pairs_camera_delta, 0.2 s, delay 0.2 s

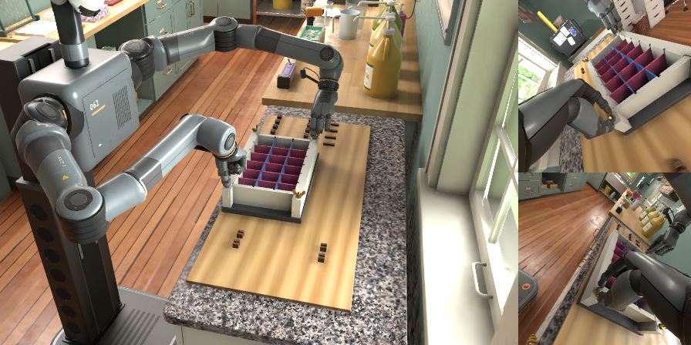R -84 20 1355, -2 84 54, 31 -51 80, 1, tips 15 35 123, 25 60 124, 6 44 73, -13 40 65. L 185 -127 1580, 1 84 55, 25 -53 81, 6, tips 17 -31 124, 25 -62 125, 6 -44 75, -13 -40 67. Base. Camera 874, 0 -84 -55

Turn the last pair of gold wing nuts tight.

R: position x=+0 y=+1 z=-2 rotation rx=-0.1 ry=+26.0 rz=+16.9 grip=-1 thumb thumb_x=+2 thumb_y=+2 thumb_z=+0 index index_x=+0 index_y=-4 index_z=-1 middle middle_x=+0 middle_y=+0 middle_z=-5 ring ring_x=+0 ring_y=+0 ring_z=-5 | L: position x=+0 y=-1 z=+0 rotation rx=+0.1 ry=+0.6 rz=+0.4 grip=-6 thumb thumb_x=-6 thumb_y=-11 thumb_z=-4 index index_x=-1 index_y=+13 index_z=-5 middle middle_x=+0 middle_y=+0 middle_z=+0 ring ring_x=+0 ring_y=+0 ring_z=-1 | base forward=+0 left=+0 turn_left=+0.0
